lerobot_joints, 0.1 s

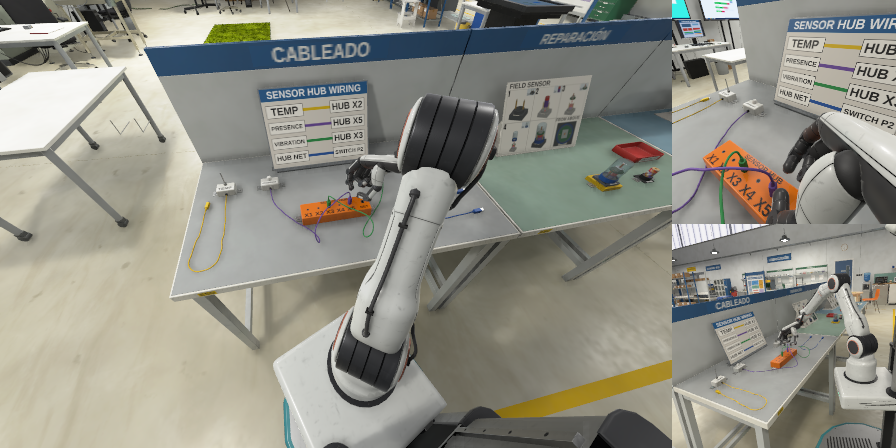R joints 57 24 103 -102 -83 131, 484 -279 78, 1 58 -81, 100 0 1, 12, tips 24 43 155, 25 90 156, 9 61 105, -14 57 94, -30 56 85. Torso joints 447. Base. Camera 5 112 659, 53 -35 -77, -55 -84 0
{"j1.pos": 57.0, "j2.pos": 24.0, "j3.pos": 103.1, "j4.pos": -101.9, "j5.pos": -83.2, "j6.pos": 131.4, "grip.pos": 9, "thumb_x.pos": 24.0, "thumb_y.pos": 42.8, "thumb_z.pos": 154.6, "index_x.pos": 24.6, "index_y.pos": 90.3, "index_z.pos": 156.4, "middle_x.pos": 9.1, "middle_y.pos": 61.5, "middle_z.pos": 104.9, "ring_x.pos": -13.7, "ring_y.pos": 57.1, "ring_z.pos": 93.7, "little_x.pos": -30.2, "little_y.pos": 55.6, "little_z.pos": 84.5, "t1.pos": 446.7, "forward.pos": 0.0, "left.pos": 0.0, "turn_left.pos": 0.0}

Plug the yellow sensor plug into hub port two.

{"j1.pos": 57.2, "j2.pos": 24.0, "j3.pos": 102.4, "j4.pos": -101.9, "j5.pos": -83.9, "j6.pos": 132.2, "grip.pos": 9, "thumb_x.pos": 24.2, "thumb_y.pos": 42.1, "thumb_z.pos": 154.8, "index_x.pos": 24.3, "index_y.pos": 90.4, "index_z.pos": 156.2, "middle_x.pos": 8.9, "middle_y.pos": 62.0, "middle_z.pos": 104.9, "ring_x.pos": -13.7, "ring_y.pos": 57.1, "ring_z.pos": 93.9, "little_x.pos": -29.9, "little_y.pos": 55.6, "little_z.pos": 84.5, "t1.pos": 446.7, "forward.pos": 0.0, "left.pos": 0.0, "turn_left.pos": 0.0}
